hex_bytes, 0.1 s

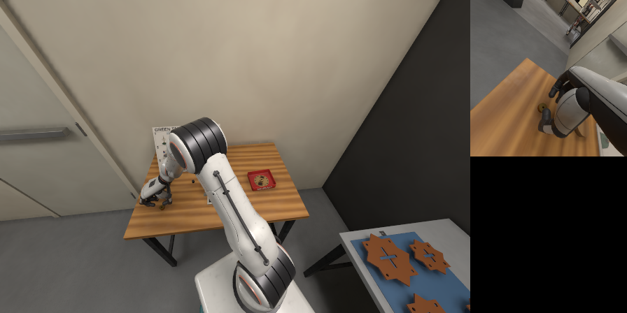R -404 767 440, 0 100 0, -99 0 -12, 20, tips 24 38 154, 24 96 157, 9 62 106, -14 57 94, -30 56 85. Camera 797, 0 68 73, 100 0 0

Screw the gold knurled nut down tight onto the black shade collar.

7F87F9828800800800DB2800800800800800800800800800800800800800800800
